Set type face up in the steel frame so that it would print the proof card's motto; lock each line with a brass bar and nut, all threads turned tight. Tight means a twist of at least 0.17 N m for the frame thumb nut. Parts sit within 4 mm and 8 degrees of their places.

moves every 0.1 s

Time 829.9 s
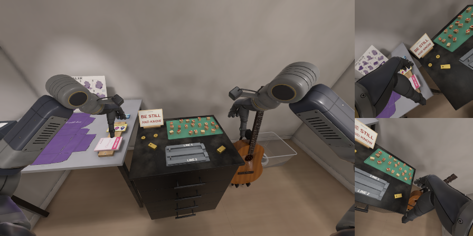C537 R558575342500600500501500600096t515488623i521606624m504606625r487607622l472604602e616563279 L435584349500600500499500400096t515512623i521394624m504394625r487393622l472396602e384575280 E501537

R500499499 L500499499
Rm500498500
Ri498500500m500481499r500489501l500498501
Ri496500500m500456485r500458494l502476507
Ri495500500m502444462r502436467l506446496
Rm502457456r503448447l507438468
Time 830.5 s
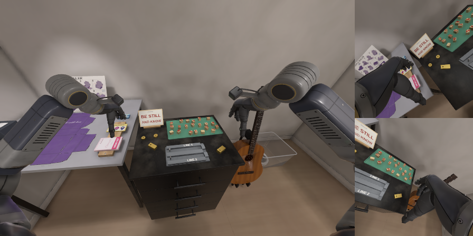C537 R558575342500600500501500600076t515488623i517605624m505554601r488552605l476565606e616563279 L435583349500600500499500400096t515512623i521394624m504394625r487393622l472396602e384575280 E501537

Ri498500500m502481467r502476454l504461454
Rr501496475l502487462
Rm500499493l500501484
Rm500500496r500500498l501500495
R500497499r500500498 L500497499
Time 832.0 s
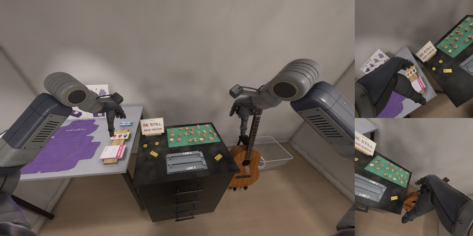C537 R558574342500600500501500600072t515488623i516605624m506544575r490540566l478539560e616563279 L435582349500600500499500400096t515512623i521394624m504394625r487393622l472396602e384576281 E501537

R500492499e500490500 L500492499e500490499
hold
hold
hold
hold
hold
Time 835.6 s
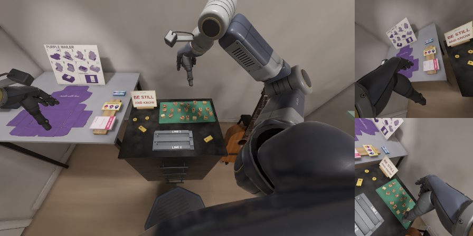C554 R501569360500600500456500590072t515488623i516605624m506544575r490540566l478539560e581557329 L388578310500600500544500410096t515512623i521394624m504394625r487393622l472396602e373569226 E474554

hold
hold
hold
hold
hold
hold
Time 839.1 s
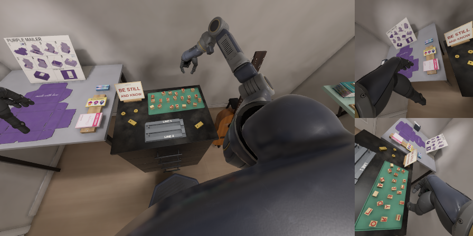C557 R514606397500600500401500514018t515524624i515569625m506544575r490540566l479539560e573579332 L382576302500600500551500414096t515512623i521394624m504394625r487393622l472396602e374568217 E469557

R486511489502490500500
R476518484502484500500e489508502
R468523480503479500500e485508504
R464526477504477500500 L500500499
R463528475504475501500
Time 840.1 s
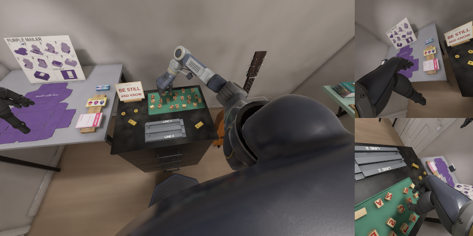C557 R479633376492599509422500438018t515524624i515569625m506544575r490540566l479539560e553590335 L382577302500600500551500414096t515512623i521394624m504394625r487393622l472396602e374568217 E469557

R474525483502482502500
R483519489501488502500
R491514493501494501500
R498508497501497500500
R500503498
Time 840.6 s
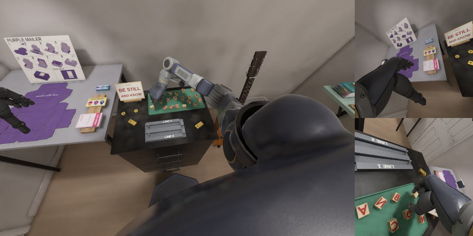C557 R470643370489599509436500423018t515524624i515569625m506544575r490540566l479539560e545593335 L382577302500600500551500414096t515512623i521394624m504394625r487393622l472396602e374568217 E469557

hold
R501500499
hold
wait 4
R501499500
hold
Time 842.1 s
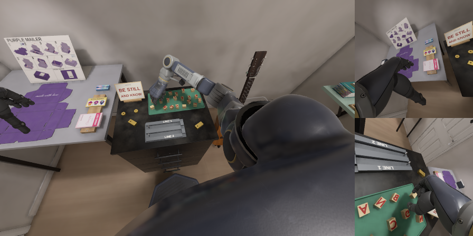C557 R471640370489599509436500423018t515524624i515569625m506544575r490540566l479539560e545592336 L382577302500600500551500414096t515512623i521394624m504394625r487393622l472396602e374568217 E469557

R516491495495499494500
R519501494494499493500
R518509494494499494500
R511511496496499496500e498498501
R505510498
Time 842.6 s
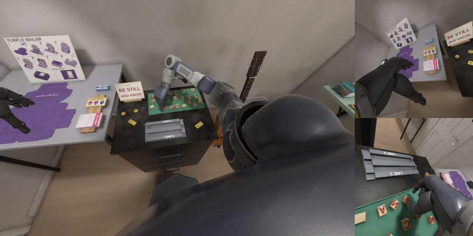C557 R479642368499600500438500422018t515524624i515569625m506544575r490540566l479539560e546590336 L382577302500600500551500414096t515512623i521394624m504394625r487393622l472396602e374568217 E469557

R502506499
R501503499
hold
hold
hold
R501506499500500499500
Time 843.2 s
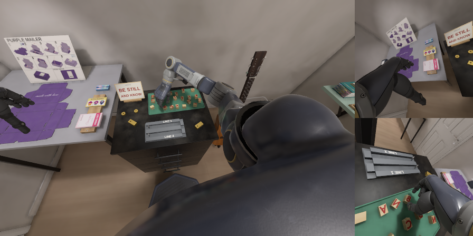C557 R480643368499600500438500422018t515524624i515569625m506544575r490540566l479539560e546591336 L382577302500600500551500414096t515512623i521394624m504394625r487393622l472396602e374568217 E469557

R501512500
R501513500
R501511499
R501506499
hold
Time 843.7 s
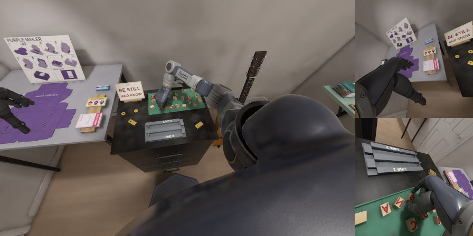C557 R480649368500600500438500422018t515524624i515569625m506544575r490540566l479539560e544592335 L382577302500600500551500414096t515512623i521394624m504394625r487393622l472396602e374568217 E469557

hold
Rt500504500i500498500
Ri500497500
hold
Rt500503500i500497500
R501500499t500503500i500497500
Ri500497500
Rt500499500i500501500
Rt500503499i500497499m500500499r500500499l500500499
R501498499t501504499i501495499m500500497r500500497l500500497
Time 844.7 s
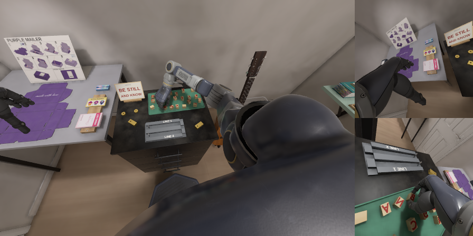C557 R480650368500600500438500422011t515529624i515566625m506544574r490540566l479539560e544593335 L382577302500600500551500414096t515512623i521394624m504394625r487393622l472396602e374568217 E469557

R501490499t501505499
R501481499500502500500m500500497r500500497
R503473495500509500500i500496499m500500497r500500497l500500498
R506470491500518500500m500500497l500500498e530503493
R510478487500527500500m500500497r500500497l500501498e538511485
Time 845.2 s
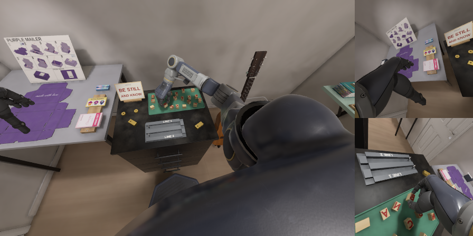C557 R481639366500600500427500431010t515529624i516565625m506544570r490540562l479539556e552592334 L382577302500600500551500414096t515512623i521394624m504394625r487393622l472396602e374568217 E469557

R512489484500532500500e539520476
R511496483500535500500t500505499m500500498r500501498l500501499e535524470
R511498483500535500500e530524467
R511499483500535501500e525523465
R510500482500535501500e520523464
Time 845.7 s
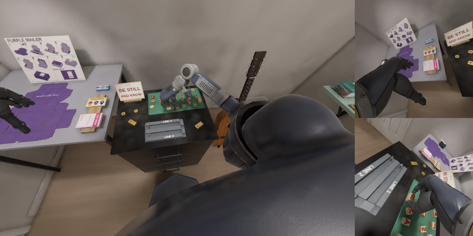C557 R487636358500600500401500489010t515530624i515565625m506544567r490541559l478540554e571605318 L382577302500600500551500414096t515512623i521394624m504394625r487393622l472396602e374569217 E469557

R510500482499535500500
R511500483499535500500
R511501483500535500500
R511501483500535499500
R511500483500535499500
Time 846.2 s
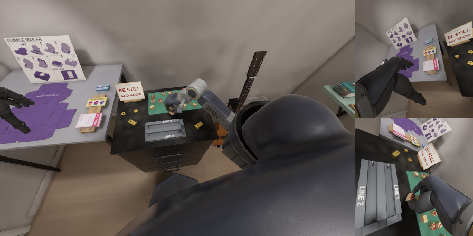C557 R493637349500600500416500554010t515530624i515565625m506544567r490541559l478540554e573618296 L382577302500600500551500414096t515512623i521394624m504394625r487393622l472396602e374568217 E469557

R511501484500535500500
R511502484500535500500e480518468
R512502484500535499500e480514473
R511504485499531499500
R509505487499526499500
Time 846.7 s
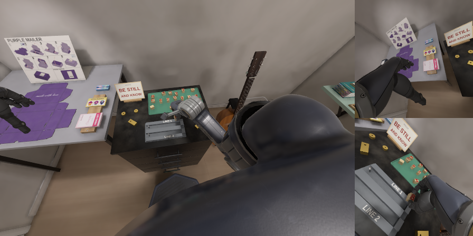C557 R498637340499600500465500594010t515530624i515565625m506544567r490541559l478540554e563628279 L382577302500600500551500414096t515512623i521394624m504394625r487393622l472396602e374568217 E469557

R507506491500519499500
R505506494500512499500e503499502
R504505497500506499500e507497507
Re506497506
R501501499
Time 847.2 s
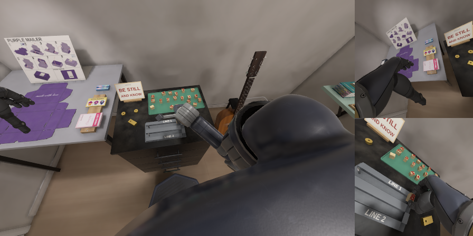C557 R500640338500600500486500599010t515530624i515565625m506544567r490541559l478540554e564627279 L382577302500600500551500414096t515512623i521394624m504394625r487393622l472396602e374568217 E469557

hold
hold
hold
hold
R501506500e508497504
R502511499e515493506
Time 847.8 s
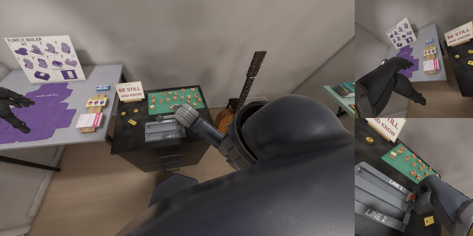C557 R500642338500600500485500599010t515530624i515565625m506544567r490541559l478540554e566626280 L382577302500600500551500414096t515512623i521394624m504394625r487393622l472396602e374568217 E469557

R503512499e516492506
R502512500e514492506
R502510500e512493507
R502508499e510494507
R502505499e508494507
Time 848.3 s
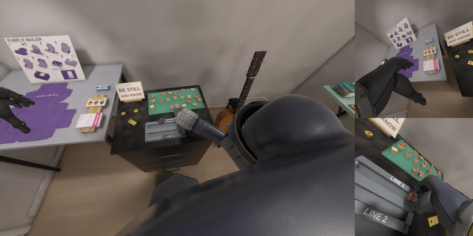C557 R501647338500600500485500599010t515530624i515566625m506544567r490541559l478540554e574622283 L382577302500600500551500414096t515512623i521394624m504394625r487393622l472396602e374568217 E469557

R502502499e507495507
Re503497504
hold
hold
hold
Rt500502500i500497500
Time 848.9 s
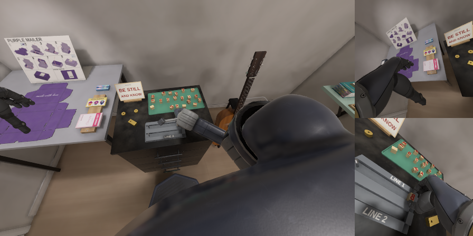C557 R501648338500600500485500599010t515530624i515565625m506544567r490541559l478540554e576621285 L382577302500600500551500414096t515512623i521394624m504394625r487393622l472396602e374569217 E469557

Rt501500500i500500501
Rt500498500i500502500
Rt500497500i500503500
Ri500502499
Rt500498500m500500501r500500501l500500501
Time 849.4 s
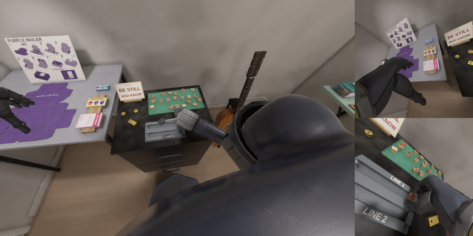C557 R501648338500600500485500599014t515527624i515569625m506544567r490541559l478540554e575621285 L382577302500600500551500414096t515512623i521394624m504394625r487393622l472396602e374569217 E469557

Rt500498500m500500502r500500502l500499502
Rt500498500r500500504l501499504
R501494499t500498500m500500502l501499504
R501485500m500500502r500500503
R502478509m500500502l500500502
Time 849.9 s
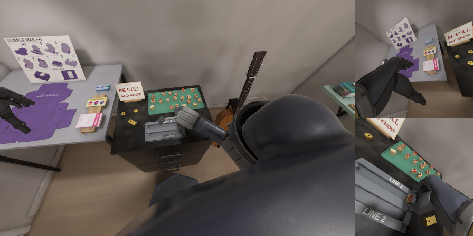C557 R501643338500600500485500599016t515525624i515569625m506544570r490541564l479539559e574622285 L382577302500600500551500414096t515512623i521394624m504394625r487393622l472396602e374569217 E469557

R504476524m500500502r500500502
R506482538m500500502e488500523
R507493548500499500500m500500502e498491530
R508498554m500500502r500499501e502486531
R509500555m500500502e503484531
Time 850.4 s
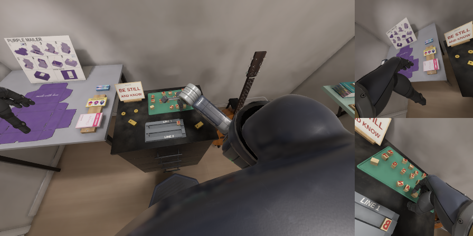C557 R504638362501600499484501599016t515525624i515569625m506543572r490540566l479539560e570620297 L382577302500600500551500414096t515512623i521394624m504394625r487393622l472396602e374569217 E469557

R509501554m500500502e503483530
R508502554e501482529
R508502555501499501500
R509503555
R509504552501500500500
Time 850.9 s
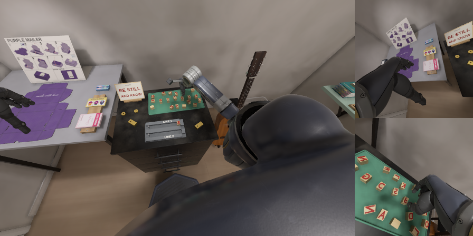C557 R508639392500600499483501599016t515525624i515569625m506543574r490540566l479539560e569610314 L382577302500600500551500414096t515512623i521394624m504394625r487393622l472396602e374569217 E469557

R508506547
R507508537
R506509524
R504507513
R502504504501500500500e501497503
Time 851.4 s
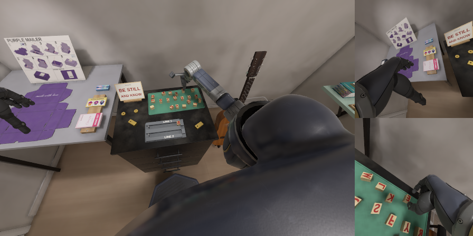C557 R510643407500600499483501599016t515525624i515569625m506543574r490540566l479539560e565604322 L382577302500600500551500414096t515512623i521394624m504394625r487393622l472396602e374568217 E469557

R502502500
hold
hold
hold
R501506499
R501512498
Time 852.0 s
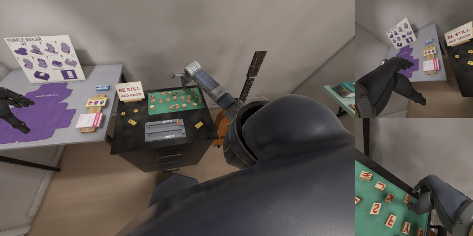C557 R510645407500600500483500599016t515525624i515569625m506543574r490540566l479539560e566604321 L382576302500600500551500414096t515512623i521394624m504394625r487393622l472396602e374568217 E469557

R501513498500499500500
R501512498
hold
R500501499
hold
hold
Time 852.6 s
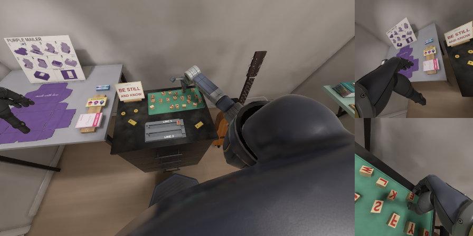C557 R510650407500600500482500598016t515525624i515569625m506543574r490540566l479539560e565606320 L382576302500600500551500414096t515512623i521394624m504394625r487393622l472396602e374568217 E469557

Rt500504500i500497500
hold
Ri500497500
Rt500503500i500496500
Rt500503500
Rt500503500i500499500
Ri500498499r500500499
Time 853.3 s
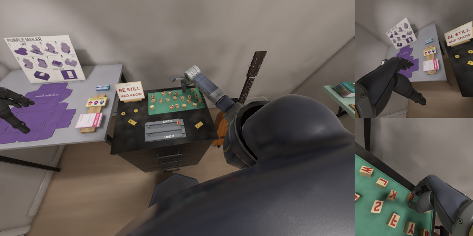C557 R510649407500600500482500598010t515529624i515566625m506543574r490540566l479539560e565606320 L382576302500600500551500414096t515512623i521394624m504394625r487393622l472396602e374568217 E469557

Rt501504499i501495499m500500497r500500497l500500497
R501495499
R501487499t500505499i500494499m500500497r500500497l501500497
R500477494m500500497r500500497l501501498
R497470485i500495499m500500497l501501498
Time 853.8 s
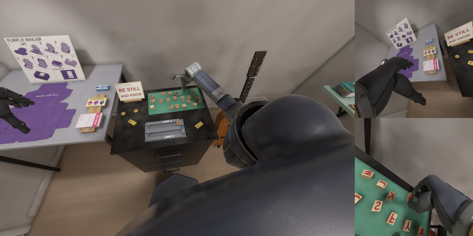C557 R510643405500600500482500598010t515529624i515565625m507543570r491540562l479540556e566605320 L382576302500600500551500414096t515512623i521394624m504394625r487393622l472396602e374568217 E469557

R494472473m500500497r500501498l500501498e508499496
R492482460500501500500e508507488
R491492452m500501498r499501498l500500499e506514481
R490498449e503517479
R490501449e501518478
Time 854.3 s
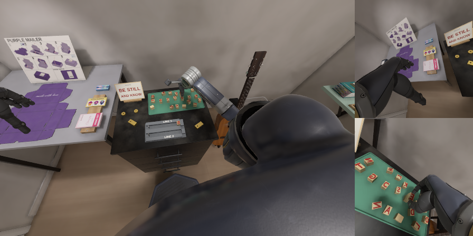C557 R505636382500600500483500599010t515529624i515565625m507544567r490541559l479540554e570610313 L382577302500600500551500414096t515512623i521394624m504394625r487393622l472396602e374568217 E469557

R490502449500501500500e499517478
R490501450
R490501449
R490502449499501499500
R490503449e493513479
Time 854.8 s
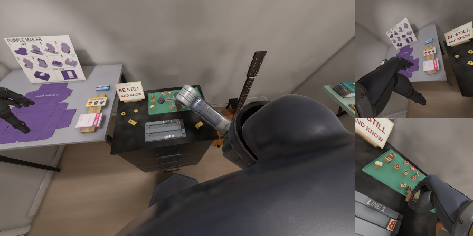C557 R500636355500600501485499599010t515529624i515565625m507544567r490541559l479540554e568620299 L382577302500600500551500414096t515512623i521394624m504394625r487393622l472396602e374568217 E469557

R490503453499500500500e495511479
R492504459e495509481
R495506469e497506486
R497506480e500503492
R499505489
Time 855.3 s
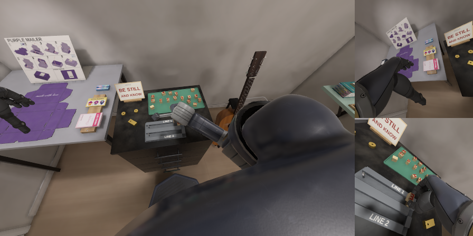C557 R496639338500600500485500599010t515529624i515565625m507544567r490541559l479540554e567624290 L382577302500600500551500414096t515512623i521394624m504394625r487393622l472396602e374568217 E469557

R500504495
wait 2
R501500499
hold
R501500499500501500500
hold
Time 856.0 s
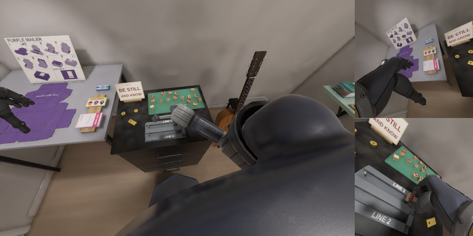C557 R496640337500600500485500599010t515529624i515565625m507544567r490541559l479540554e567624289 L382577302500600500551500414096t515512623i521394624m504394625r487393622l472396602e374568217 E469557

hold
R502506500
R503511500
R503513500
R502512499
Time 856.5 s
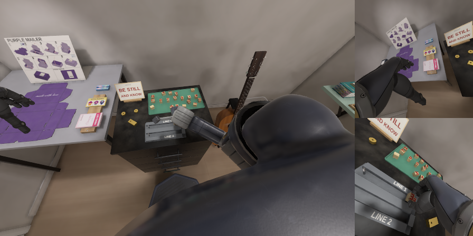C557 R496644337500600500485500599010t515529624i515565625m507544567r490541559l479540554e570623288 L382577302500600500551500414096t515512623i521394624m504394625r487393622l472396602e374568217 E469557

R502510499
R502507500
R503505500
hold
R502500499
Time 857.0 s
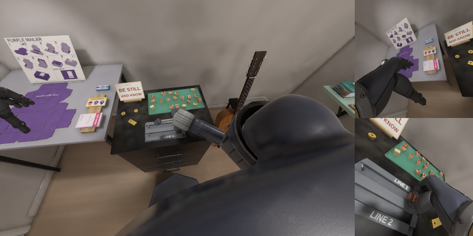C557 R497648337500600500486500599010t515530624i515565625m507544567r490541559l479540554e572622287 L382577302500600500551500414096t515512623i521394624m504394625r487393622l472396602e374568217 E469557

hold
hold
Rt500504499i501496499
Rt500501500i500499500
Rt500499500i500501500
Rt500498500i500502500
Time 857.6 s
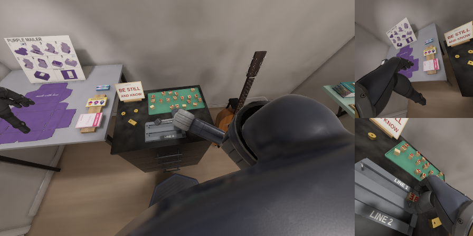C557 R497648337500600500486500599012t515529625i515566626m507544567r490541559l479540554e573622287 L382577302500600500551500414096t515512623i521394624m504394625r487393622l472396602e374568217 E469557

Rt500496500i500503500
Rt500496500i500503500
Rm500500501r500500501l500500501
Rm500500502r500499504l500500502
R501499499m500499505
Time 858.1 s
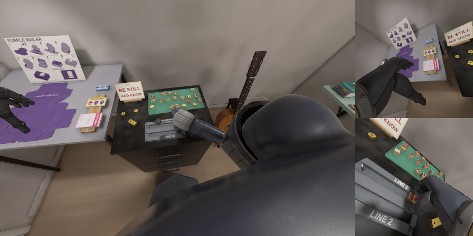C557 R497648337500600500486500599017t515525624i515569626m507544568r490540561l478540555e572622287 L382577302500600500551500414096t515512623i521394624m504394625r487393622l472396602e374568217 E469557

R501491499m500500502r500500504
R501483501500499500500m500500502r500500502l500500502
R503477507500491500500m500500502r500500502
R506476514500482500500r500500502
R509484521500474500500l500500501
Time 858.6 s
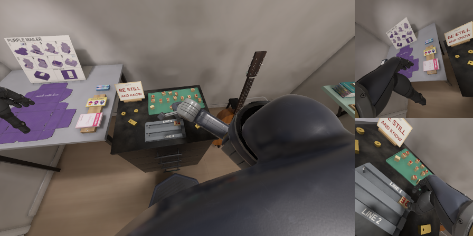C557 R499638342501600500467500594017t515525624i515570626m507544572r490540565l478540558e573620291 L382577302500600500551500414096t515512623i521394624m504394625r487393622l472396602e374568217 E469557

R512495525500468500500m499500502
R513501526500466501500
R513502527500465501500m500500502l501499501
R513502528500465501500
R512503528500466501500m500500501
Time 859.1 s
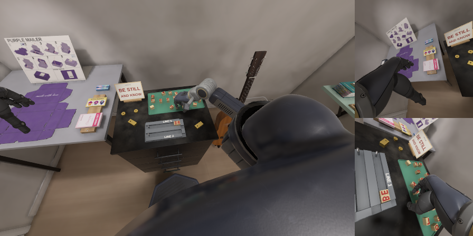C557 R505638357501600500416501555017t515525624i515570626m507543574r490540566l479539559e589604299 L382576302500600500551500414096t515512623i521394624m504394625r487393622l472396602e374568217 E469557

R512503527500466501500l500500501
R511503526500466501500
R510505523500470501500
R508507519501475500500
R505507512501483500500
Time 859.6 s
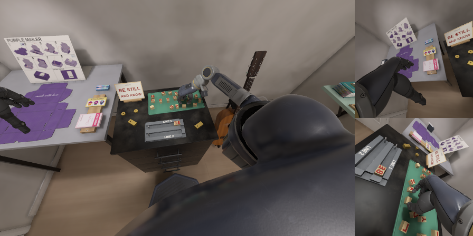C557 R510641370500600500400500504017t515525624i515570626m506543574r490540566l478539560e587595313 L382577302500600500551500414096t515512623i521394624m504394625r487393622l472396602e374568217 E469557

R503507506500490501500
R502505502500495500500
R501503499
R501501499
hold
hold
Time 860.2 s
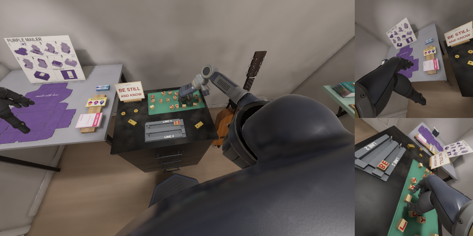C557 R511643371500600500400500497017t515525624i515570626m506543574r490540566l478539560e584595315 L382576302500600500551500414096t515512623i521394624m504394625r487393622l472396602e374568217 E469557

R500506500
R500512500500501500500
R500514500
R500512499e498503499
R500506499
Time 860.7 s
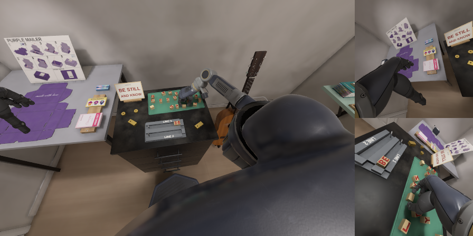C557 R511649371500600499400500498017t515525624i515570626m506543574r490540566l478539560e583597314 L382576302500600500551500414096t515512623i521394624m504394625r487393622l472396602e374568217 E469557

hold
hold
Rt500505500i500495500
Ri500494500
Rt500505500i500494500
Rt500505500i500494500
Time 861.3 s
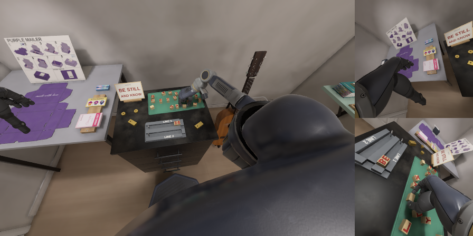C557 R511650371500600500400500498011t515528625i515565626m506543574r490540566l478539560e583597314 L382577302500600500551500414096t515512623i521394624m504394625r487393622l472396602e374568217 E469557

Rt500502499i500496499
Rt501506498i501493498m500500497r500501498l501500498
R501499499r500500497
R501491499t501508498i501493498m500500497l501500497
R500482498501502500500m500500497r500500497
